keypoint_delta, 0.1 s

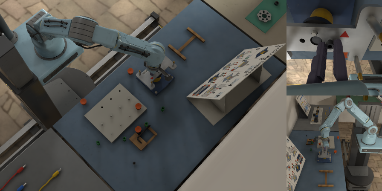R 70 1478 712, 0 100 1, -51 1 -86, 13. Base. Camera 2387, 2 93 37, 100 -2 0

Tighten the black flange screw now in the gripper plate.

R500501500494501489506501511 B500500500
